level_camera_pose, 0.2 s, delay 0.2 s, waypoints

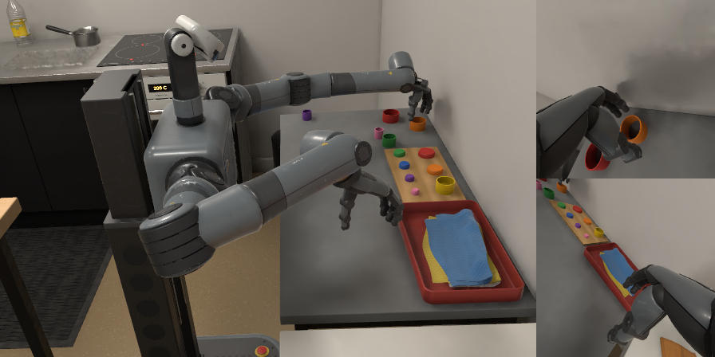R 164 650 907, -1 100 0, 95 1 32, 79, tips 16 -1 124, 28 95 125, 6 95 124, -17 95 121. L 467 764 1668, -1 100 0, -72 -1 -69, 66, tips 16 -6 124, 27 -88 125, 6 -88 125, -13 -40 66. Base. Camera 829, -3 51 86, 100 7 0
R541662477499600500595501532079t500500500i500500500m500500500r500500500 L617691667499600500428499431066t500500500i500500500m500500500r500500500 B500500500

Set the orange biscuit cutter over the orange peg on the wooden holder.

R541662477499600500595501531079t500501500 L617692669499600500429499430066
